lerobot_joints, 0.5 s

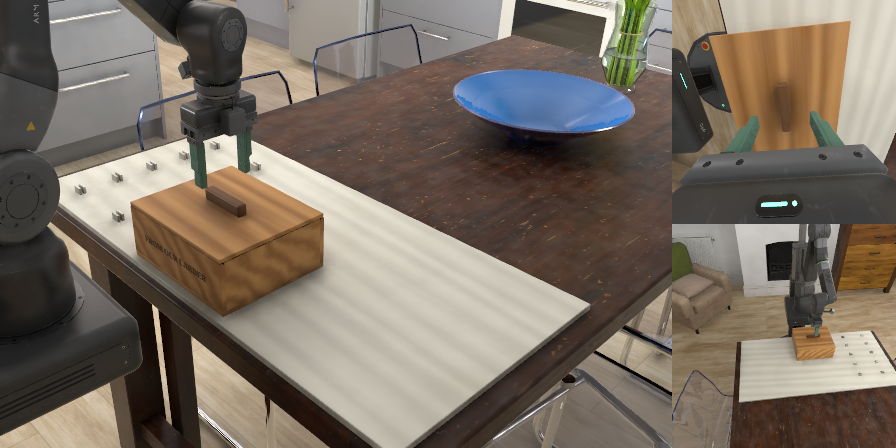R joints -13 22 112 0 46 -79, 405 10 178, 0 0 -100, 100 3 0, 73. Torso joints 447. Base. Camera -188 -888 697, 59 63 -50, 74 -67 2
{"j1.pos": -12.6, "j2.pos": 21.6, "j3.pos": 112.0, "j4.pos": -0.2, "j5.pos": 46.5, "j6.pos": -79.2, "grip.pos": 66, "t1.pos": 447.0, "forward.pos": 0.0, "left.pos": 0.0, "turn_left.pos": 0.0}

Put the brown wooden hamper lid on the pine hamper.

{"j1.pos": -13.2, "j2.pos": 11.2, "j3.pos": 108.5, "j4.pos": -0.2, "j5.pos": 60.5, "j6.pos": -78.7, "grip.pos": 100, "t1.pos": 446.9, "forward.pos": 0.2, "left.pos": 0.2, "turn_left.pos": 0.0}
